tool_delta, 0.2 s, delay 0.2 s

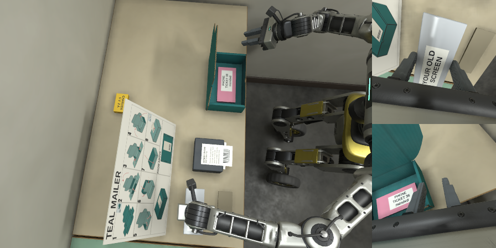R 248 873 595, -72 66 21, 28 0 96, 32. L 39 911 -50, -1 100 0, 100 1 -5, 66. Base. Camera 1011, 1 96 27, 100 -1 0

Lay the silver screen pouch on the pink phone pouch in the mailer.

R500500500 L500500487499500500497 B500500500
